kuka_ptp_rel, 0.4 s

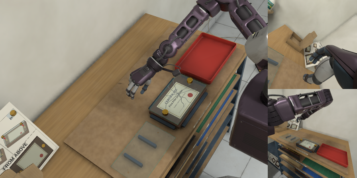R joints 116 32 -130 112 -19 -1 115, 486 44 267, 23 33 -91, 24 89 39, 38, tips 13 14 104, 20 65 105, 5 65 105, -8 34 55, -18 33 50. Torso joints 763. Base. Camera 11 494 1089, 47 -43 -77, -79 -59 -15

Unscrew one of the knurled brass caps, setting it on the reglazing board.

PTP_REL {A1 -6.39, A2 1.55, A3 -4.32, A4 -1.74, A5 -28.48, A6 11.82, A7 18.98}
GRIP(38.4)
SET_torso({t1 0.9})
